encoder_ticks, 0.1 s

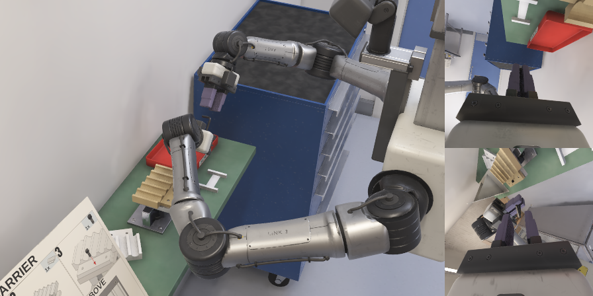R joints 77 36 -61 91 -74 75 -98, 573 -90 259, 0 71 -71, -50 -61 -61, 24. L joints 73 27 -69 91 98 -65 148, 561 -7 190, 0 -70 -71, 100 0 0, 4. Torso joints 354. Base. Camera 23 1216 1205, 29 -74 -61, -92 -39 3
2920,2455,1349,3087,1211,2897,935,24,2884,2351,1266,3088,3162,1312,3727,4,354,0,0,2048

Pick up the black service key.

2917,2452,1347,3088,1206,2892,936,24,2884,2351,1266,3088,3161,1312,3727,0,354,0,0,2048
